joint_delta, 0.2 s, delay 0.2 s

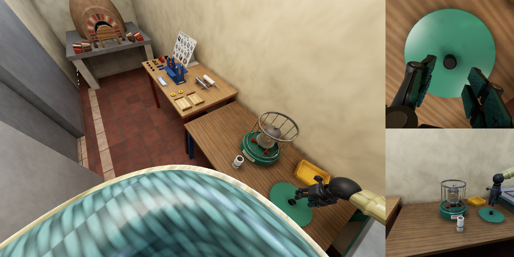R joints 91 61 56 116 -105 -60 50, 597 -326 842, 0 0 -100, 15 -99 0, 52. Torso joints 785. Base. Camera 107 48 1625, 46 40 -79, 66 -75 0

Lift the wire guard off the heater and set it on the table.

R567490526513574438490500 T503
